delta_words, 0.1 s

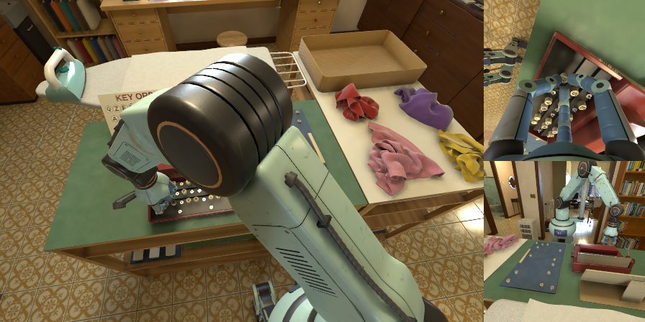R -243 635 275, 0 100 4, -15 -4 99, 12, tips 0 -13 147, 12 7 147, -13 7 147. Base. Head -8 56. Camera 1515, 0 83 56, 100 0 0

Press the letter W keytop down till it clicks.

R down 2 tipnear 2 cw 5 close 12t500510495i487493493m513492493 B500500500 E500499
